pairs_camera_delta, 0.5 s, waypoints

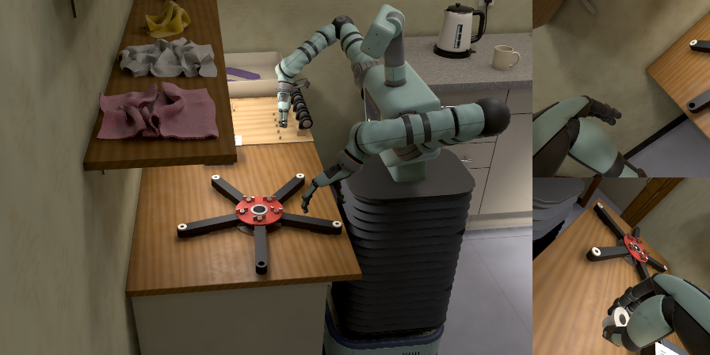R 68 -203 2152, 0 84 54, -24 53 -81, 11, tips 12 25 104, 20 48 106, 5 49 105. L 143 64 1414, 0 84 53, 96 -15 23, 81, tips 13 10 103, 18 -89 104, 3 -90 105. Base. Camera 1123, 0 -84 -54

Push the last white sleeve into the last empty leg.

R: position x=+0 y=+0 z=-1 rotation rx=-0.5 ry=-0.5 rz=-0.2 grip=-11 thumb thumb_x=+1 thumb_y=+10 thumb_z=-3 index index_x=-1 index_y=-7 index_z=-2 middle middle_x=+0 middle_y=-5 middle_z=-2 | L: position x=+0 y=+1 z=-1 rotation rx=+0.4 ry=+0.2 rz=+0.5 thumb thumb_x=+0 thumb_y=+0 thumb_z=+0 index index_x=+0 index_y=+0 index_z=+0 middle middle_x=+0 middle_y=+0 middle_z=+0 | base forward=-1 left=+126 turn_left=+0.0
